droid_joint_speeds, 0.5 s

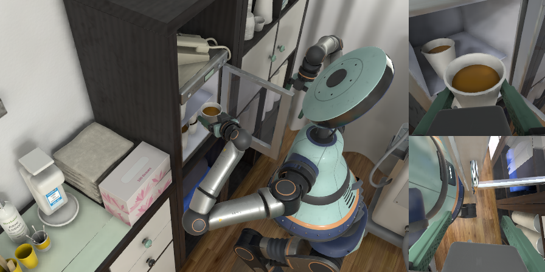R joints 129 55 -65 132 -37 93 -164, 198 -131 193, 8 30 -95, 97 -23 1, 80. L joints 82 52 -33 139 72 -85 48, 408 121 248, 79 -48 -39, -52 -85 -1, 64. Torso joints 130. Camera -102 974 1230, 36 -57 -74, -84 -54 2

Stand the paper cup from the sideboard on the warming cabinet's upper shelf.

[0.00, 0.00, 0.00, 0.00, 0.00, 0.00, 0.00, 0.00, 0.09, -0.26, -0.23, -0.12, -0.27, -0.08, 0.11, 0.23, 0.000]
